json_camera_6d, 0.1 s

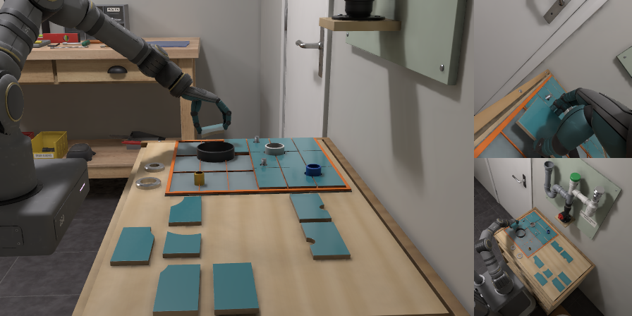R -63 -77 1312, 18 94 27, 98 -19 0, 51, tips 12 8 104, 18 71 105, 4 72 105. Base. Camera 406, 0 -95 -31
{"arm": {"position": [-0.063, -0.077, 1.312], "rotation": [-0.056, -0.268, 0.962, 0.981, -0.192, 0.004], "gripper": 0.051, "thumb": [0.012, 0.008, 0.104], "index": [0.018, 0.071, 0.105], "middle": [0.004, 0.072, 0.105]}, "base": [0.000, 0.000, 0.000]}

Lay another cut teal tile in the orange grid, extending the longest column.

{"arm": {"position": [-0.063, -0.068, 1.315], "rotation": [-0.039, -0.268, 0.963, 0.982, -0.187, -0.012], "gripper": 0.036, "thumb": [0.014, 0.026, 0.102], "index": [0.018, 0.060, 0.104], "middle": [0.004, 0.065, 0.104]}, "base": [0.000, 0.000, 0.000]}
